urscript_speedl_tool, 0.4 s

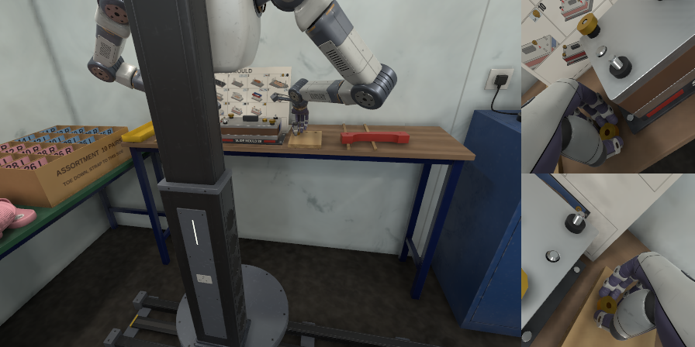R 139 382 1153, -1 100 0, 12 0 99, 19, tips 15 30 124, 21 62 125, 4 66 126, -12 58 121, -28 61 109. L -238 398 1158, 0 100 0, -29 0 -96, 18, tips 16 -30 124, 21 -60 125, 4 -65 126, -13 -58 122, -28 -59 109. Base. Camera 1234, -2 45 89, 100 5 0

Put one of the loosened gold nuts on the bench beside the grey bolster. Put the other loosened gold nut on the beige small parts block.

speedl(in_tool([0.000, 0.000, 0.000, 0.00, 0.00, 0.00]), a=5) # right
rq_move(175) # right
set_thumb([-0.001, -0.033, 0.004]) # right
set_index([0.001, 0.026, 0.003]) # right
set_middle([0.000, 0.026, 0.003]) # right
set_ring([0.000, 0.021, 0.000]) # right
set_little([0.001, 0.021, 0.000]) # right
speedl(in_tool([0.000, 0.000, 0.000, 0.00, 0.00, 0.00]), a=5) # left
rq_move(178) # left
set_thumb([-0.001, 0.033, 0.005]) # left
set_index([0.001, -0.028, 0.003]) # left
set_middle([-0.001, -0.025, 0.004]) # left
set_ring([0.000, -0.024, 0.000]) # left
set_little([0.000, -0.019, 0.000]) # left
set_base([0.000, 0.000, 0.000])
